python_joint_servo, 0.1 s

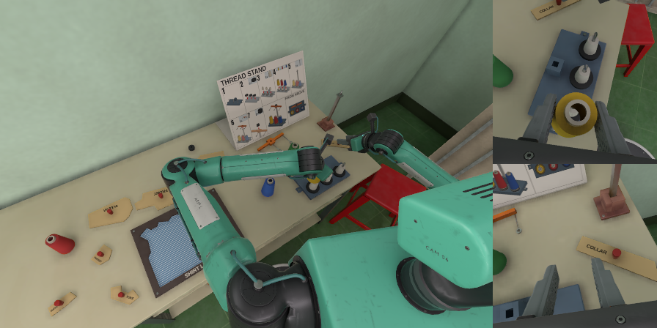R joints 32 50 -38 118 -142 67 32, 622 -256 137, 67 21 -71, 30 -96 0, 38. L joints 71 24 -82 124 -129 70 41, 471 -78 183, 32 -52 -79, -85 -52 0, 42. Torso joints 651. Base. Camera 52 298 913, 54 -13 -83, -16 -99 5
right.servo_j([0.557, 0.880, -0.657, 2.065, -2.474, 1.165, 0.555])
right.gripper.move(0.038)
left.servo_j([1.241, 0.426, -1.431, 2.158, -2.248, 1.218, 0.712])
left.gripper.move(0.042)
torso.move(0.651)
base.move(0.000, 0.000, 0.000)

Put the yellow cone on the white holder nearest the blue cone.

right.servo_j([0.559, 0.880, -0.656, 2.068, -2.472, 1.168, 0.556])
left.servo_j([1.233, 0.357, -1.442, 2.103, -2.288, 1.231, 0.741])
left.gripper.move(0.036)
torso.move(0.650)
